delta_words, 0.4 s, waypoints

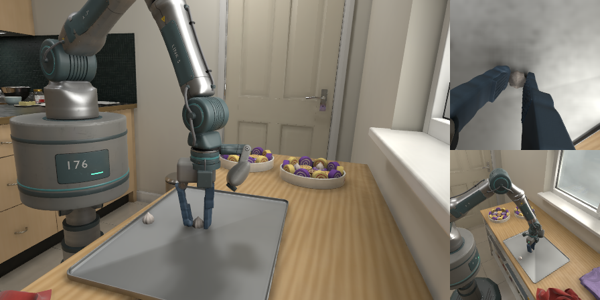R -40 319 616, -1 100 0, 100 1 7, 24. Base. Camera 335, 1 23 97, 100 -3 0

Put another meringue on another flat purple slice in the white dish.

R right 1 up 21 away 4 tipaway 0 close 1 B500500500
